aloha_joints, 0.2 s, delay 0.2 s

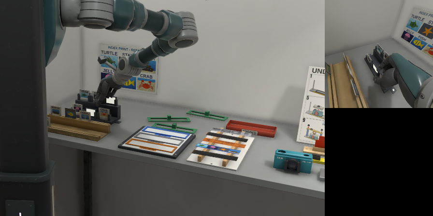R joints 70 49 -107 86 93 -14 21, 567 -111 92, -13 44 -89, 96 29 0, 7, tips 15 31 124, 15 63 126, 6 43 74, -10 40 66, -22 39 60. Torso joints 815. Base. Camera -1188 -323 651, 95 -2 -31, -1 -100 4
[1.229, 0.852, -1.861, 1.505, 1.626, -0.242, 0.374, 0.07, 0.015, 0.031, 0.124, 0.015, 0.063, 0.126, 0.006, 0.043, 0.074, -0.010, 0.040, 0.066, -0.022, 0.039, 0.060, 0.815, 0.000, 0.000, 0.000]

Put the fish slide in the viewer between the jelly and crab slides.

[1.103, 0.780, -1.593, 1.371, 1.958, -0.582, -0.361, 0.07, 0.015, 0.031, 0.124, 0.015, 0.063, 0.126, 0.006, 0.044, 0.074, -0.010, 0.040, 0.066, -0.021, 0.039, 0.059, 0.816, 0.000, 0.000, 0.000]
